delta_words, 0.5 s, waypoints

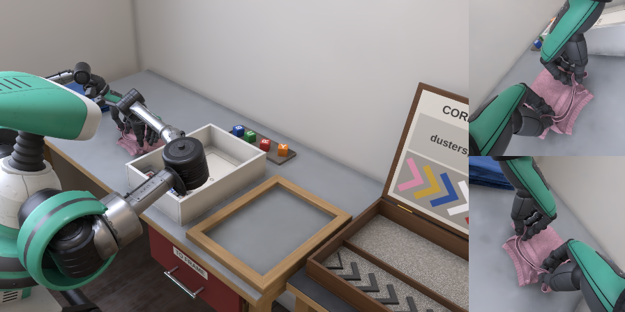R -274 829 1305, -6 100 2, 25 -1 97, 0, tips 16 40 125, 21 56 126, 5 55 126, -13 48 122, -28 50 110. L -340 828 1377, 2 100 -7, -97 0 -26, 0, tips 12 -42 124, 22 -53 126, 4 -55 123, -13 -48 121, -28 -50 109. Base. Camera 873, 1 56 83, 100 -2 0

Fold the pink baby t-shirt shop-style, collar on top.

R down 4 tipaway 0 close 1t504537480i498481491m500489494r500502500l500502500 L left 1 down 5 near 1t507467482i497522490m501505498r500498500l500499501 B500500500
